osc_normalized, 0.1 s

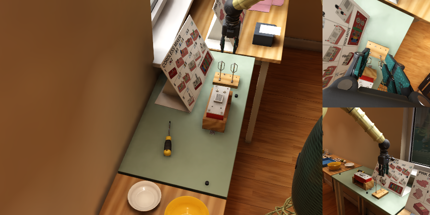R 636 -557 208, 0 -1 -100, -98 -21 0, 45. Base. Camera 286 888 1393, 31 -60 -74, -91 -42 -4

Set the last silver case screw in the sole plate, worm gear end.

[0.003, -0.013, -0.116, 0.001, 0.002, -0.016, 0.20, 0.000, 0.000, 0.000]
